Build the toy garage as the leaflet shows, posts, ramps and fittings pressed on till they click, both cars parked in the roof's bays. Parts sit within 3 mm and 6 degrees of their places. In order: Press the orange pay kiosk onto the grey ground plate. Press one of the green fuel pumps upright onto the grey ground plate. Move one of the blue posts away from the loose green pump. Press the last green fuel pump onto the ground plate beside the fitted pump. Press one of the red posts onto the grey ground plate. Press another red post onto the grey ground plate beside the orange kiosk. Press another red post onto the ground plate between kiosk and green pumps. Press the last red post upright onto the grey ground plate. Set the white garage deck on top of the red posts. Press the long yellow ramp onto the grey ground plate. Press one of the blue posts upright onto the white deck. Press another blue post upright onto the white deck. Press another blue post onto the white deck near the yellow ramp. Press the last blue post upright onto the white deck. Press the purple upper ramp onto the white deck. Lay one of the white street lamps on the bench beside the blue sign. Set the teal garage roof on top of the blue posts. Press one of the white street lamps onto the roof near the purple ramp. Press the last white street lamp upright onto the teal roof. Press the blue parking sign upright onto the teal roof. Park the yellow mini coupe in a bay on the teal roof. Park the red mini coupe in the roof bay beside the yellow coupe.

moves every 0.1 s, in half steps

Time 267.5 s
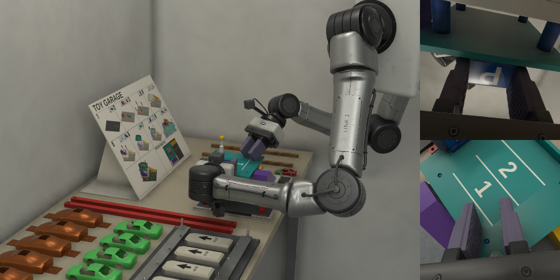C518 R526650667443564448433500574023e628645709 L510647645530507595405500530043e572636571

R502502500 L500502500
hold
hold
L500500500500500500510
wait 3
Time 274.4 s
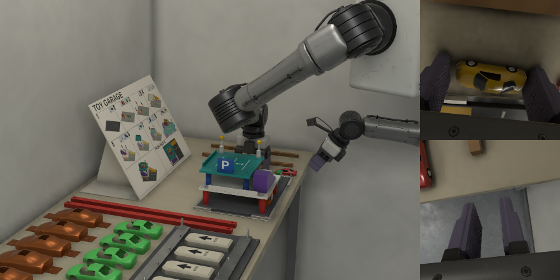C518 R583679727445582518532500595023e689641710 L534681723501600500593499462080e514611648

L498500500
hold
hold
hold
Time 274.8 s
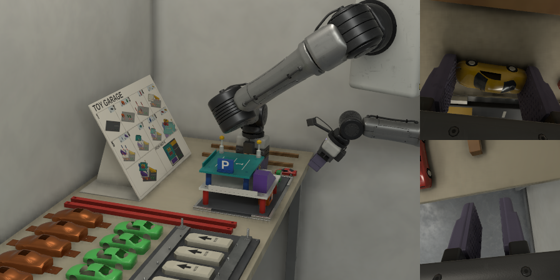C518 R583679727445582518532500595023e689641710 L533681723501600500593499462067e514611648

hold
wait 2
L500490500
L500476500
L500456500
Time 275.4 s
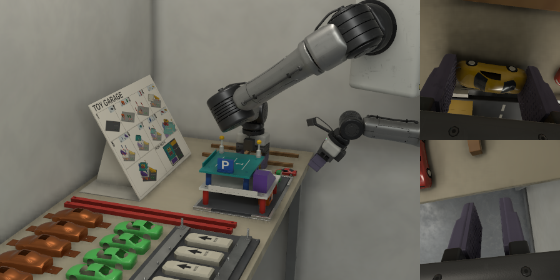C518 R583679727445582518532500595023e689641710 L533679723500600500593500462067e513610647

L500438500500502500500e476470497
L499424496500504500500
L496418487500508500500
L488420468500522500500
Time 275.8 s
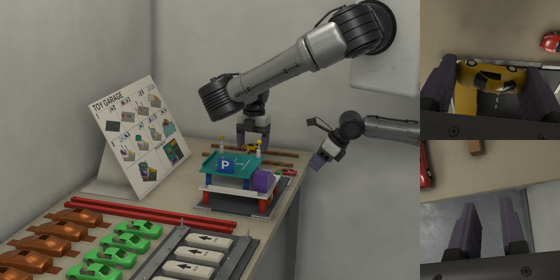C518 R583679727445582518532500595023e689641710 L533661721500600501590500457067e507603645

L479428445500540500500
L470436420498558500500
L462444403498570500500
L459446394498574500500
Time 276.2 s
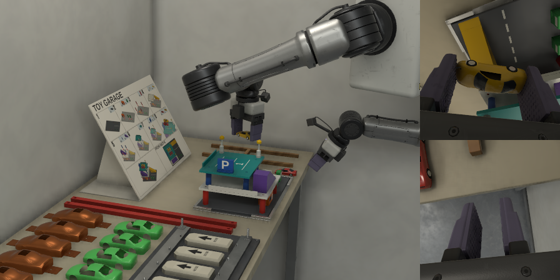C518 R583679727445582518531500595023e689641710 L526647703500600500562500422067e497592630

L459446390498576500500
L459446390500578500500e478434388
L459448392500578500500e486430385
L461452394498576500500
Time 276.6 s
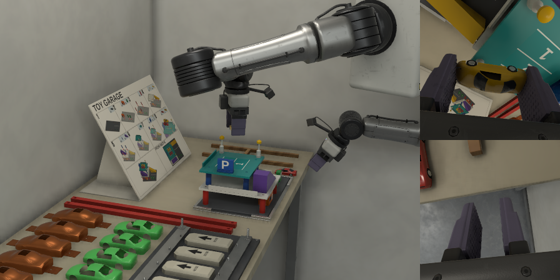C518 R583679727445582518531500595023e689641710 L517635679499600501509501400067e491578606

L466460403498570500500
L473486424500556500500
L481514445500540500500
L490546470498522500500
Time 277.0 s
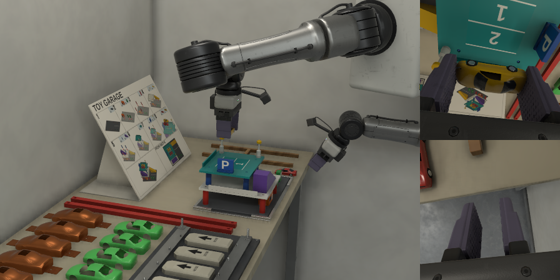C518 R583679727445582518531500595023e689642710 L511634664500600500471500404067e494571587

L495568489
L498570500500502500500
L500562500
L500544500
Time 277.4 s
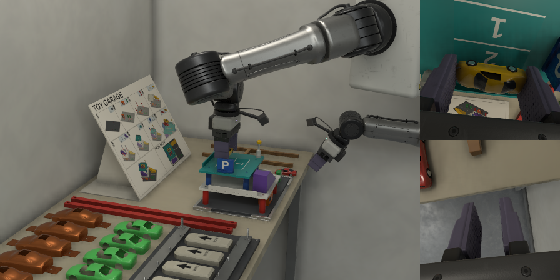C518 R583679727445582518532500595023e689642710 L511649663500600500469500405067e495577587

L500526500
L498510500
L500504500
L500500500
hold
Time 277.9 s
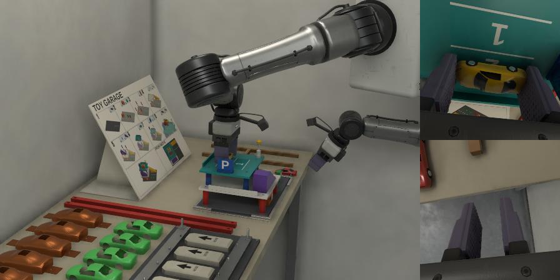C518 R583679727445582518532500595023e689642710 L511651664500600500469500405067e496579588

hold
L500502500
L500506500
L500508500
L500508500
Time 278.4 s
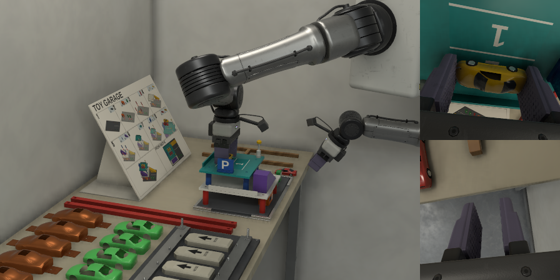C518 R583679727445582518532500595023e689642710 L511652664500600500470500405067e496579588

L500508500
L500506500
hold
hold
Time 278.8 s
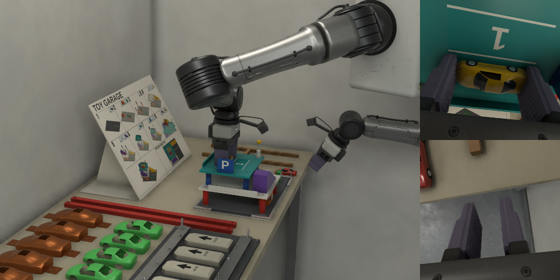C518 R583679727445582518532500595023e689642710 L511653664500600500470500405067e496580588

L500502500500500498510
hold
hold
hold
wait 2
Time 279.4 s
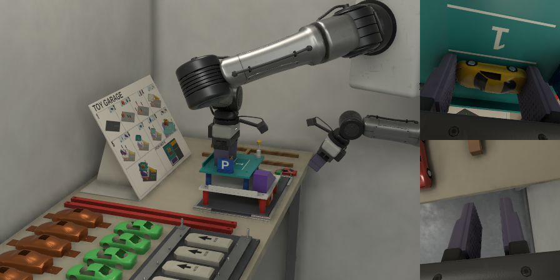C518 R583679727445582518532500595023e689642710 L511653664501600500470500405067e496580588

hold
hold
hold
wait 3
R500496500 L500496500
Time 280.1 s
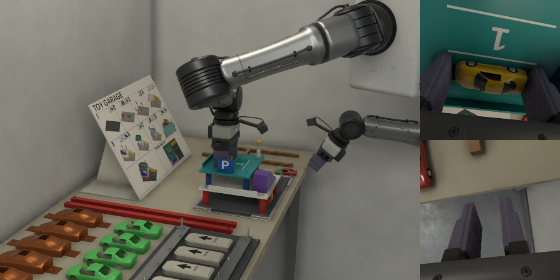C518 R583679727445582518532500595023e689642710 L511653664501600500470500405077e496580588

R500484500e499482496 L500484500e498480502
R500468500e499464496 L500466500e498462502
R500454500e500456500 L500454502e500454500
R500448500e500458502 L500448500e500454498
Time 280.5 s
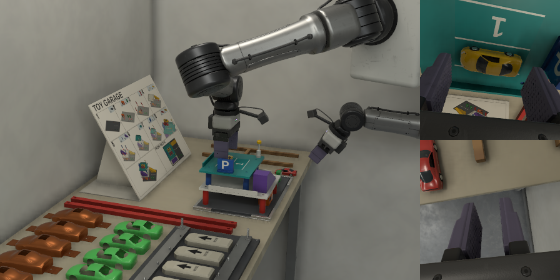C518 R583671727445582518532500595023e689635710 L511645664501600500470500405077e495573588

R500452500e498460500 L500450500e500454498
R500460500e498460500 L500460500e500458500
R500462500e500460500 L500462500e500460500
R500462500e500460500 L500464500e500462500
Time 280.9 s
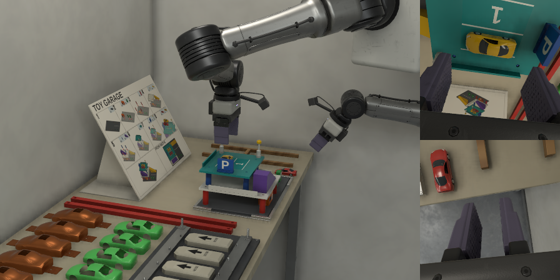C518 R583661727445582518532500595023e689626710 L511635664501600500470500405077e495563588

R500472500e500460500 L500474500e502466502
hold
hold
hold
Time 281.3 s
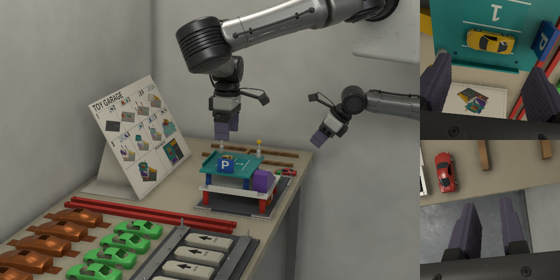C518 R583659727445582518532500595023e689621710 L511634664501600500470500405077e496559588

L500496500
hold
R502498502 L500498500500498500503
R505488509501506506500 L502492502
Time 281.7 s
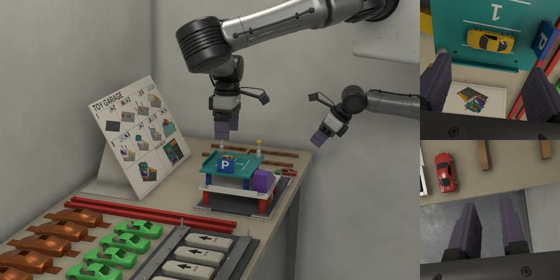C518 R583658728445581519532500595023e689621710 L511633664501600500470500404077e496559588

R512474520504512513500 L507488507500494500500
R524452535511522526500 L520486521500482500500
R536434555518530534500 L536490537500468500500
R541426561520534537500 L553500557500452500500
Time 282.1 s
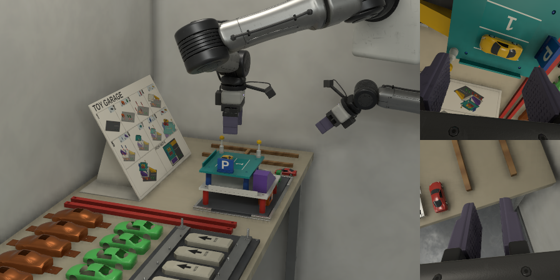C518 R589647737435566537549500587023e697618703 L517630670501600500488500401080e495561592

R537428557520532535500 L566508573500438502500
R527446542517524526500 L573514582500430502500
R517468526512514516500 L578518584500426500500
R507486511507508507500 L580520585500426500500
